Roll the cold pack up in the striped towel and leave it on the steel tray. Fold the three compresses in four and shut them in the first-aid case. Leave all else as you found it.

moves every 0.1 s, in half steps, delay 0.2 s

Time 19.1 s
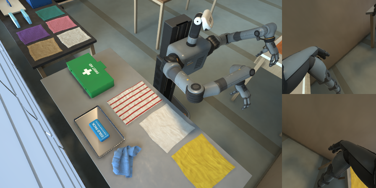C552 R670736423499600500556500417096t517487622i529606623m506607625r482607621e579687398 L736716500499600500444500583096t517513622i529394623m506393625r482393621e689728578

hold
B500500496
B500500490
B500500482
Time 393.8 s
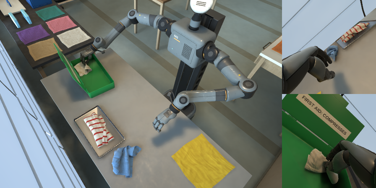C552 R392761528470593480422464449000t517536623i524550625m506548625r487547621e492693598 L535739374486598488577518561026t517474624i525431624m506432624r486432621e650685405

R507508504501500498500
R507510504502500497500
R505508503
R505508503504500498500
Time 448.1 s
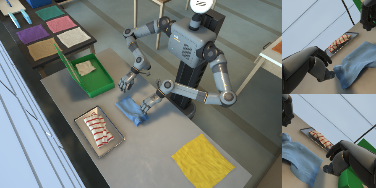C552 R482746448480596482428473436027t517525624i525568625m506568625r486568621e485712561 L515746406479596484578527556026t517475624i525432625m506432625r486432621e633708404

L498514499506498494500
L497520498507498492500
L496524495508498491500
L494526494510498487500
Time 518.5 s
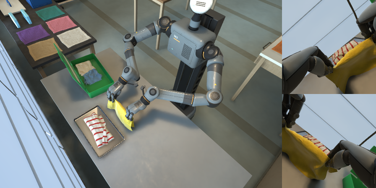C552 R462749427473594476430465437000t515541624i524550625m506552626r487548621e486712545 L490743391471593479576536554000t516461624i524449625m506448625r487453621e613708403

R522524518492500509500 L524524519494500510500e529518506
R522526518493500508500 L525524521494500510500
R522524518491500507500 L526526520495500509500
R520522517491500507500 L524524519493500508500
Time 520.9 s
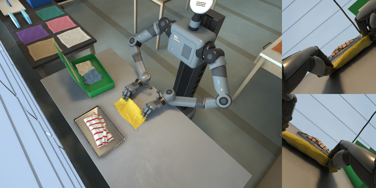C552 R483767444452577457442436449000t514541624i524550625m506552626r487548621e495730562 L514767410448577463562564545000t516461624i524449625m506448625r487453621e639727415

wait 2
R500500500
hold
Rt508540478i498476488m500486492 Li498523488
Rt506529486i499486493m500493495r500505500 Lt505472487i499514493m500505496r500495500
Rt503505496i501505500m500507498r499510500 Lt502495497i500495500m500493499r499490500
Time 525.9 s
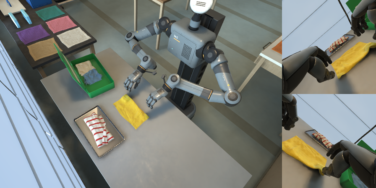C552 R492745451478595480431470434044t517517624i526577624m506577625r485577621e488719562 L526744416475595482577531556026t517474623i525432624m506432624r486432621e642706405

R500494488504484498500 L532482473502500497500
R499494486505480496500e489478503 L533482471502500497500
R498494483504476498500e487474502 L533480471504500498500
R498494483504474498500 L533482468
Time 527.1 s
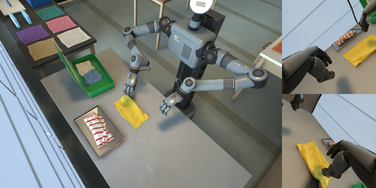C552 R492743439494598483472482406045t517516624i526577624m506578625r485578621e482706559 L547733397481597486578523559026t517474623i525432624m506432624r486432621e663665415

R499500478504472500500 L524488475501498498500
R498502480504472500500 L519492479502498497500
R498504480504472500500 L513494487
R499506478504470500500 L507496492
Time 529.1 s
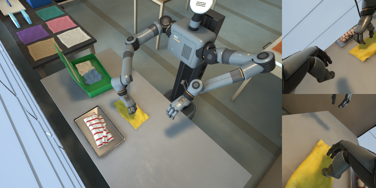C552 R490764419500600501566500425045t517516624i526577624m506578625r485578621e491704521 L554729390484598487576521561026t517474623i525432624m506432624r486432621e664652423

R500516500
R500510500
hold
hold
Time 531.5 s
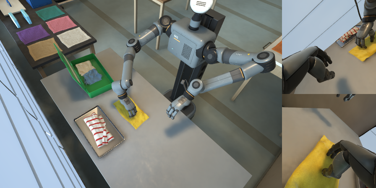C552 R490771419500600499565500424046t517515623i526577625m506578624r485578621e493706520 L554729390484598487576521561026t517474623i525432624m506432624r486432621e664652422

hold
hold
R499510502i500499500
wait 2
Ri500499500
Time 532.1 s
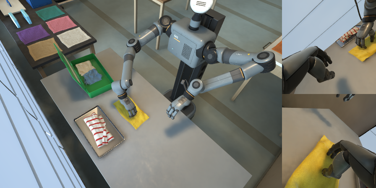C552 R490771419500600499565499424046t517515623i526577624m506578624r485578621e493706520 L555729390484598487576521561026t517474623i525432624m506432624r486432621e664652422

hold
hold
Ri500498499
hold
R500512500500500500500i500499500
Ri500501501
R499510502t500501501
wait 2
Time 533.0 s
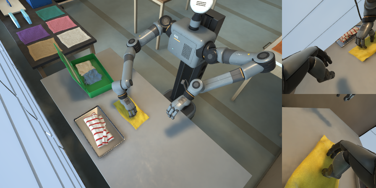C552 R490771419500600499565500424046t517515624i526577625m506578624r485578621e493706520 L555729390484598487576521561026t517474623i525432624m506432624r486432621e664652422

hold
Ri500501499
hold
R500510500500500500500i500501500
hold
R499510502t501501499
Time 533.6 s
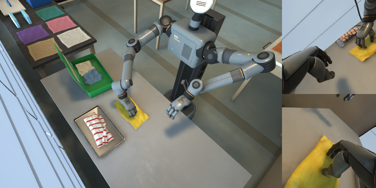C552 R490771419499600500565500424046t517516624i526578624m506578624r485578621e493706520 L555729390484598487576521561026t517474623i525432624m506432624r486432621e664652422

hold
hold
R499510502501500498500
Rt500501500
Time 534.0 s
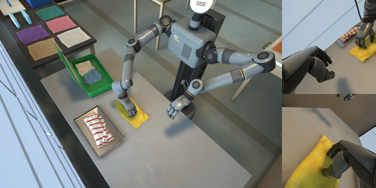C552 R490771419500600499565500424046t517516623i526578625m506578624r485578621e493706520 L554729390484598487576521561026t517474623i525432624m506432624r486432621e664652422

Ri500499500
hold
Rt500505500i500495500m500495500r500495500
hold
Rr500495500
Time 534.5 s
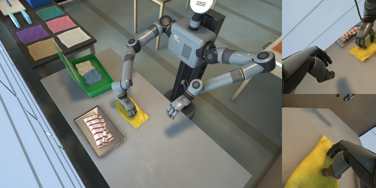C552 R490771419500600500565500424045t517516623i526578625m506577624r485577621e493706520 L555729390484598487576521561026t517474623i525432624m506432624r486432621e664652422

Rt500504500i500495500m500495500r500495500
R499512502t500504500i500495500r500495500
Rt500504500i500495500m500496500r500495500
Rt500505500i500495500m500495500r500495500
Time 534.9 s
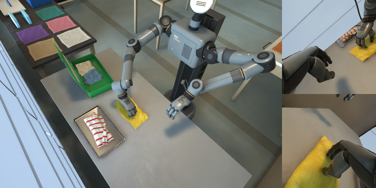C552 R491771419500600500565500424037t517519623i526573625m506571624r485570621e493706520 L555729390484598487576521561026t517474623i525432624m506432624r486432621e664652422

R499510502i499495500r500495500
Rt500505500i499495500m500495500r500495500
Rt501505500i499494500m500495500r500495500
Rt501505500i499494500m500495500r500495500
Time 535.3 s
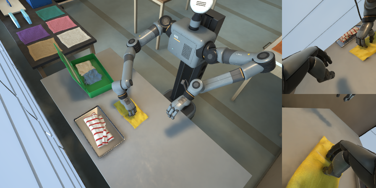C552 R491771419500600500565500424029t516522624i525568625m506566624r486564621e493706520 L555729390484598487576521561026t517474623i525432624m506432624r486432621e664652422

Rt501506500i499494500m500495500r500495500
Rt500506500i499494500m500495500r500495500
Rt500506500i499493500m500495500r500495500
R496512502t500506500i499493499m500495500r500495500
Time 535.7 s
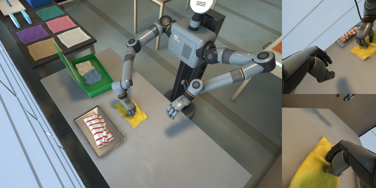C552 R491771419500600499565500424018t517527624i525562625m506560624r486558621e493706520 L555729390484598487576521561026t517474623i525432624m506432624r486432621e664652422

Rt500506500i499493499m500495500r500495500
R498512503t500506500i499493499m500495500r500495500
Rt500507500m500495500r500495500
Rt500502500i500495500m500495500r500495500
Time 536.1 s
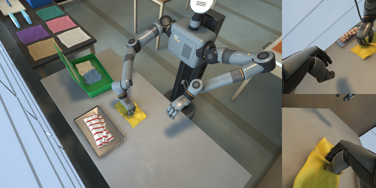C552 R490771419500600500565500424006t517532624i524554625m506554625r487552621e493706520 L555728390484598487576521561026t517474623i525432624m506432624r486432621e664652422

Ri500495499m500494499
R500510500t500506499i500498500m500498499
Rt502521494i499492497m500495497
Rt504535486i499485493m500492495
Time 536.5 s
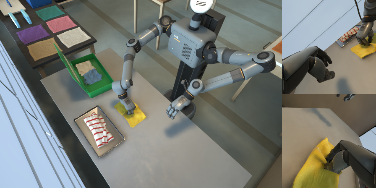C552 R491771419499600500565500424003t516532625i524550625m506551625r487547621e493706520 L555729390484598487576521561026t517474623i525432624m506432624r486432621e664652422

Rt506542478i498479488m500488493
R500510500
Rt506540479
R499510502i498478489
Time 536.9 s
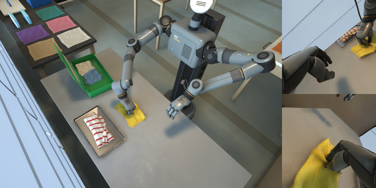C552 R490771419500600500565500424000t517536624i524551625m506551625r487547621e493706520 L554729390484598487576521561026t517474623i525432624m506432624r486432621e664652422

hold
hold
R500512500
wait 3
R499510502
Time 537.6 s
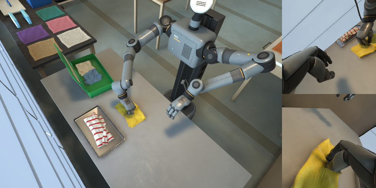C552 R490771419500600500565500424000t517536624i524551625m506551625r487547621e493706520 L555729390484598487576521561026t517474623i525432624m506432624r486432621e664652422

hold
hold
R499512502
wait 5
R499510502
hold
hold
R500502500
R499502502
R499496502
R499486502
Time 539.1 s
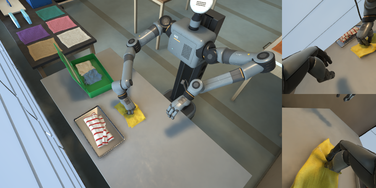C552 R490771419500600500565500424000t517537624i524551625m506551625r487547621e493706520 L554729390484598487576521561026t517474623i525432624m506432624r486432621e664652422

R500478500
R500476500
R500478500
R500478500
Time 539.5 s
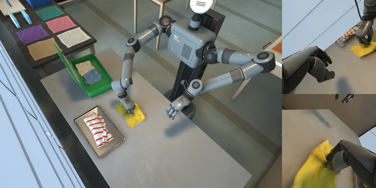C552 R490767419500600500565500424000t516537624i524551625m506551625r487547621e492705521 L554729390484598487576521561026t517474623i525432624m506432624r486432621e664652422

R500476500
R500476500
R500478500
R502480501
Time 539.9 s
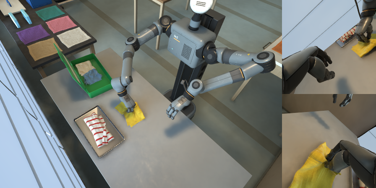C552 R490762419500600500565500424000t516537624i524551625m506551625r487547621e491703522 L554729390484598487576521561026t517474623i525432624m506432624r486432621e664652422

R502484501
R500490500
hold
hold
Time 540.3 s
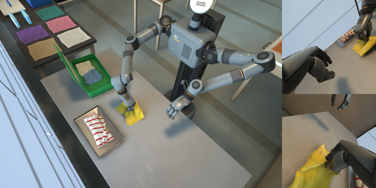C552 R490759419500600500565500424000t516537624i524551625m506551625r487547621e490702522 L554729390484598487576521561026t517474623i525432624m506432624r486432621e664652422

R500500500
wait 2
R500496500
R500494500
R500488500
R502482501
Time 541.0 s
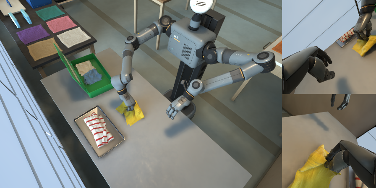C552 R490758419500600500565500424000t516537624i524551625m506551625r487547621e490701522 L554729390484598487576521561026t517474623i525432624m506432624r486432621e664652422

R502474501
R499472502
R499470502
R500468500e495480501
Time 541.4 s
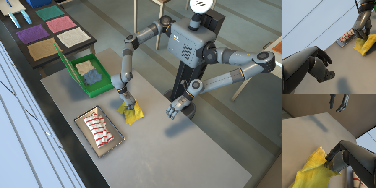C552 R490754419500600500565500424000t516537624i524551625m506551625r487547621e489700523 L554729390484598487576521561026t517474623i525432624m506432624r486432621e664652422

R500468500
R500468500
R500468500
R500468500
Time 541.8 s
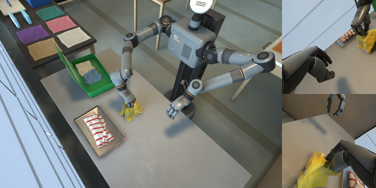C552 R490747419500600500565500424000t516537624i524551625m506551625r487547621e488696523 L554729390484598487576521561026t517474623i525432624m506432624r486432621e664652422

R502470501
R502470501500502500500
R499468502
R499468502500502500500
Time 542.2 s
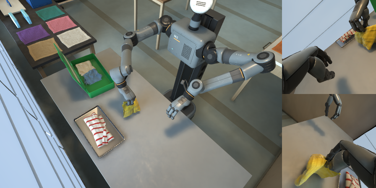C552 R490741419500600500565500424000t516537624i524551625m506551625r487547621e487693523 L554729390484598487576521561026t517474623i525432624m506432624r486432621e664652422

R499468502
R499468502500502500500
R499470502500502500500
R499470502500502500500
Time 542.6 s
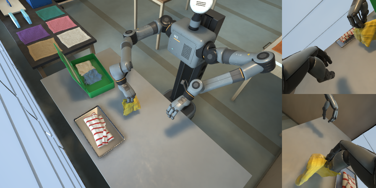C552 R490734420500600500564500423000t516537624i524551625m506551625r487547621e487691524 L554729390484598487576521561026t517474623i525432624m506432624r486432621e664652422

R499474502e497482501
R499480502
R499486502
R500490500
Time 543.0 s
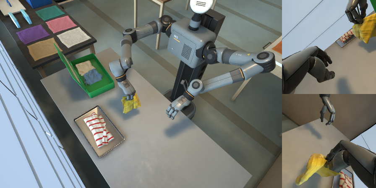C552 R490728420500600500563500422000t516537624i524551625m506551625r487547621e486687524 L554729390484598487576521561026t517474623i525432624m506432624r486432621e664652422

R500496500500502500500
hold
hold
hold
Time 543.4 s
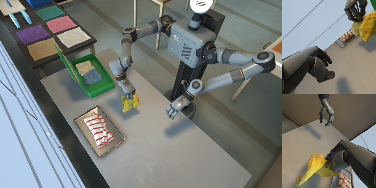C552 R490726420500600500562500422000t516537624i524551625m506551625r487547621e486687524 L554729390484598487576521561026t517474623i525432624m506432624r486432621e664652422

hold
hold
R499498502
R498496503500502500500
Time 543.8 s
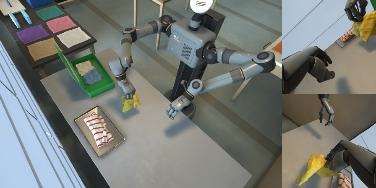C552 R490726420500600500562500422000t516537624i524551625m506551625r487547621e486687524 L554729390484598487576521561026t517474623i525432624m506432624r486432621e664652422

R495494509498506499500
R492494514498508499500
R487490518498512499500
R485488521497514498500
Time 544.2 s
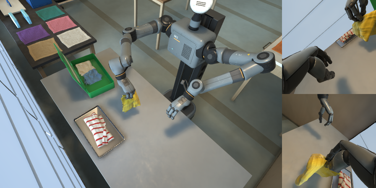C552 R489726421500600499560499420000t516537624i524551625m506551625r487547621e485687527 L554729390484598487576521561026t517474623i525432624m506432624r486432621e664652422

R480486526497516498500
R478486529497520498500
R477484531494524499500
R474484533494524499500
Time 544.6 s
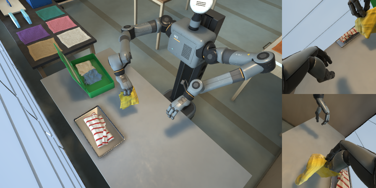C552 R485723426501600497551497414000t516537624i524551625m506551625r487547621e482687536 L554729390484598487576521561026t517474623i525432624m506432624r486432621e664652422

R471482534495524497500e489490554
R469484533495526497500e491490551
R470486531495526497500e494492550
R469488528495526497500e496492546
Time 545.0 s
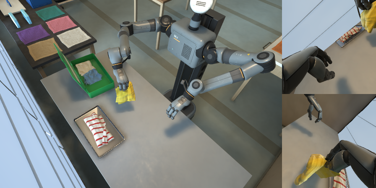C552 R479719433502600492534492406000t516537624i524551625m506551625r487547621e479685547 L554729390484598487576521561026t517474623i525432624m506432624r486432621e664652422

R469488528495526497500
R469492528494526499500
R469494526496526500500
R468498523496526500500
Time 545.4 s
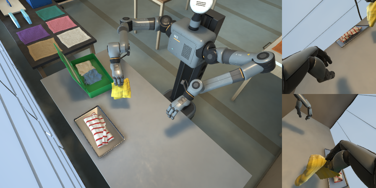C552 R473717439502599488514488402000t516537624i524551625m506551625r487547621e479684558 L554729390484598487576521561026t517474623i525432624m506432624r486432621e664652422

R467498520495526501500
R467498517495526501500
R465498516495526501500
R463498515494526503500
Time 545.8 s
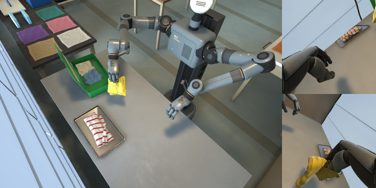C552 R465716444498599484495484401000t516537624i524551625m506551625r487547621e479684564 L554729390484598487576521561026t517474623i525432624m506432624r486432621e664652422

R461498514494526503500
R463498511495526501500
R461498512495526501500
R461500512496526502500
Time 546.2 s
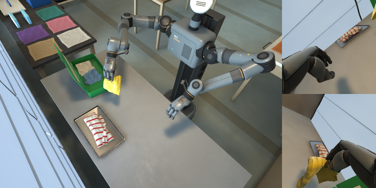C552 R457715447493598480476479405000t516537624i524551625m506551625r487547621e480684568 L554729390484598487576521561026t517474623i525432624m506432624r486432621e664652422

R461500512495526504500
R460498513494526503500
R459498515495526501500
R458500517495526501500
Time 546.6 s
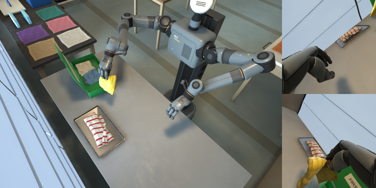C552 R447715450487597478456474414000t516537624i524551625m506551625r487547621e480686570 L554729390484598487576521561026t517474623i525432624m506432624r486432621e664652422

R459500518494526503500
R457500521494526503500e503502511
R457502526495526504500
R458504531494522506500
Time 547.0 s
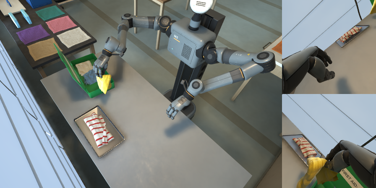C552 R438715453481595477441470425000t516537624i524551625m506551625r487547621e480687572 L554729390484598487576521561026t517474623i525432624m506432624r486432621e664652422

R458510536493520508500
R456516539492520509500
R458518540492518509500
R460520541493516508500
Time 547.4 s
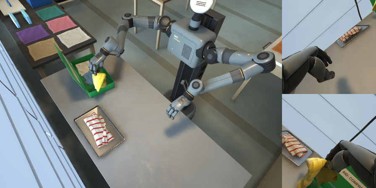C552 R429717460474593476432464436000t516537624i524551625m506551625r487547621e482690576 L554729390484598487576521561026t517474623i525432624m506432624r486432621e664652422

R464518537494514506500
R470516531496512507500
R476512525497510505500
R482510519498508503500
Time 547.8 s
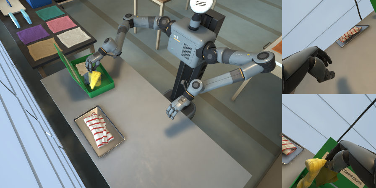C552 R421720468466591475427458446000t516537624i524552625m506551625r487547621e483693580 L554729390484598487576521561026t517474623i525432624m506432624r486432621e664652422

R487506513
R493504508499502502500
R498502503499502502500
hold
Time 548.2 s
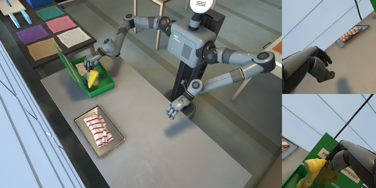C552 R417722472462589475426455450000t516537624i524552625m506551625r487547621e484694582 L554729390484598487576521561026t517474623i525432624m506432624r486432621e664652422

R500500500
hold
hold
hold
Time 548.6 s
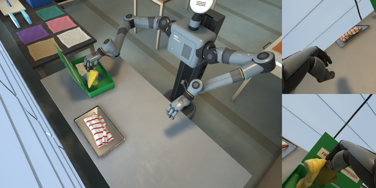C552 R417723472462589475426455451000t516537624i524552625m506551625r487547621e484694582 L554729390484598487576521561026t517474623i525432624m506432624r486432621e664652422

hold
hold
hold
hold
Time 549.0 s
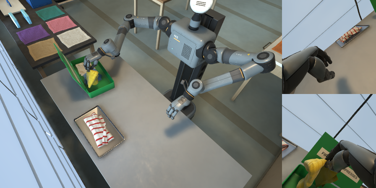C552 R417723472462589475426455451000t516537624i524552625m506551625r487547621e484694582 L554729390484598487576521561026t517474623i525432624m506432624r486432621e664652422

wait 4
R503502499500502500500
R504506498498504499500
R504510498498504499500i498477488
R505512496500506500500e499504495
R507516495500508500500e498506492
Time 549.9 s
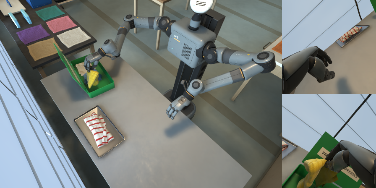C552 R418724472462589476424455453000t516537624i524552625m506551625r487547621e484695581 L554729390484598487576521561026t517474623i525432624m506432624r486432621e664652422

R509518493500510500500
R507520492500510500500
R504522493500512500500
R504522493500512500500
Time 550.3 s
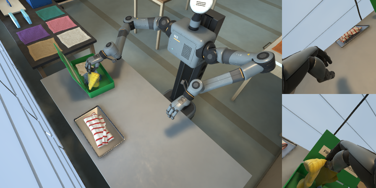C552 R419728471460589478422455458000t516537624i524552625m506551625r487547621e484698579 L554729390484598487576521561026t517474623i525432624m506432624r486432621e664652422

R504522493500510500500
R502520492500508500500
R497522489499506502500
R489520487
